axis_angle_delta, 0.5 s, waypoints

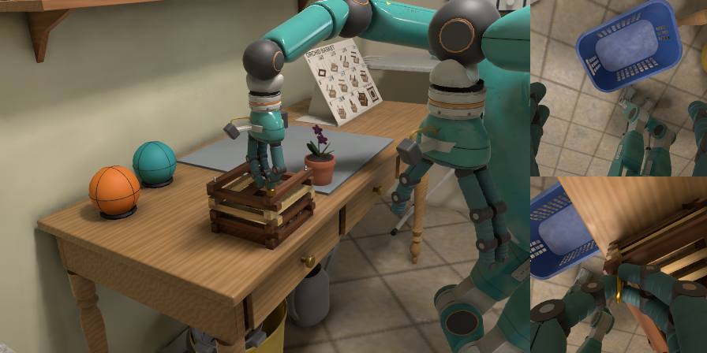R 552 110 149, 1 -1 -100, 59 -81 1, 0, tips 0 -8 144, 12 7 144, -12 8 145. L 310 424 219, 0 0 -100, 56 -83 1, 126, tips 0 75 145, 12 -74 147, -12 -74 147. Base. Camera 478 953 514, 9 -92 -39, -100 -7 -5

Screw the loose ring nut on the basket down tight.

right position: 0.1 -0.6 0.1; rotation: 0.01 -0.01 -1.00 60.0; thumb: 0.0 0.3 -0.1; index: 0.0 -0.3 -0.1; middle: 0.0 -0.3 -0.1
left position: 0.0 0.0 0.0
base: 0.0 0.0 0.0
